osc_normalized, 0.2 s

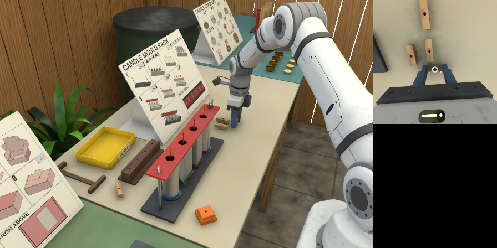R 516 -478 15, -1 1 -100, 11 -99 -1, 39. Base. Camera 150 509 686, 42 -72 -55, -86 -51 1

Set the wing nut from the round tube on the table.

[-0.001, -0.001, -0.002, -0.001, 0.000, -0.008, 0.47, 0.000, 0.000, 0.000]
